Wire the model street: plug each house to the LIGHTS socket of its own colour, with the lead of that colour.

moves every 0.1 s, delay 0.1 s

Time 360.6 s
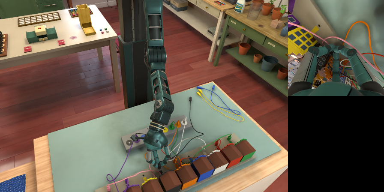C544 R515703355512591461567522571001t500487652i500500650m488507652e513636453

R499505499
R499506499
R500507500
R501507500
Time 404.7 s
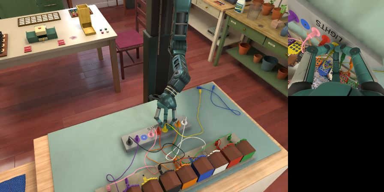C544 R525700403495587451591524534010t500484652i508504650m486508652e547653504

R500498501t500498500i504502501m498501500
R500499500
Rt500501500
hold
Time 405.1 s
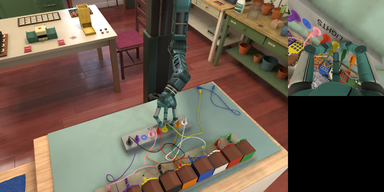C544 R525699404495587451591524534025t500479652i518510653m482511652e547653504

hold
R500492503501500500500
R500483505503500500500
R500474504507501499500
R500467503512501498500
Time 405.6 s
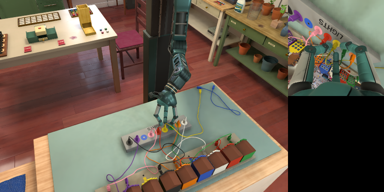C544 R525696405495588453591523535025t500479653i518510653m482510652e547654504

R501461504515500498500
R502458506516500498500
R505459512517500498500
R509464518517500497500
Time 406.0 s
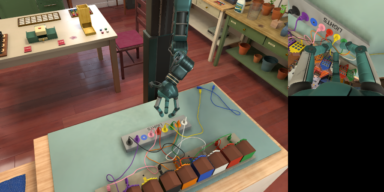C544 R525680407497595470592514537025t500480653i518510653m482510652e546650494

R514478524515500497500
R517492526511500498500
R515499522507500499500
R510501514
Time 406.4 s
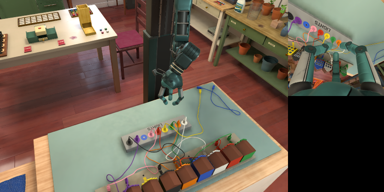C544 R530670417500599490592504539025t500480653i518510653m482510652e547646487

R504501506
hold
hold
hold
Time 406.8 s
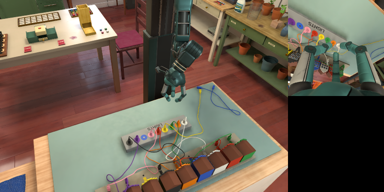C544 R533671421501600492592502539025t500480653i518510653m482510652e548647489

hold
R500501500
Re500496502
Re500492505
